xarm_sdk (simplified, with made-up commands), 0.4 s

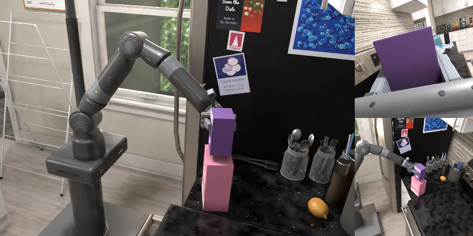R 692 -222 281, 29 -92 26, -95 -30 0, 64. Camera 815 -1034 704, -28 85 -44, 95 32 3
arm.set_servo_cartesian([691.8, -221.6, 280.9, -0.9, -74.7, 108.2])
arm.set_gripper_position(492)

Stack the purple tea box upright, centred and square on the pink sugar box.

arm.set_servo_cartesian([692.6, -221.7, 261.8, -1.0, -74.7, 107.7])
arm.set_gripper_position(464)
